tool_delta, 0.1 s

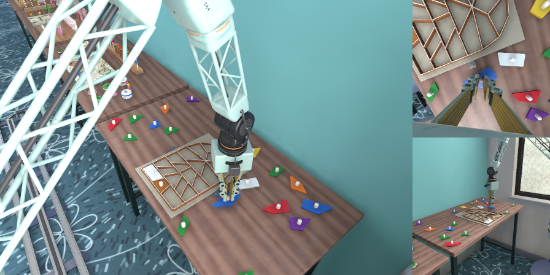R 79 810 610, 0 100 0, 99 0 12, 13. Base. Camera 863, 0 66 75, 100 0 0

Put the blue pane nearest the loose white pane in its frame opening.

R507497481500500511498
